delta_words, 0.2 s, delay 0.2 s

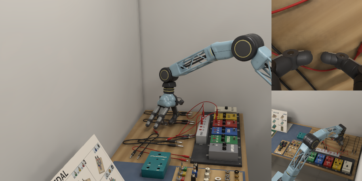R 142 704 1785, -6 99 -12, -76 -12 -64, 13, tips 0 -20 158, 30 124 157, 0 17 160, -30 125 157. Base. Camera 722, -1 27 96, 100 5 0

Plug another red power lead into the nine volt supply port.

R right 8 up 14 near 9 tipaway 4 tipleft 1 close 5t500503499i500498501m500496498r500498502 B500500500
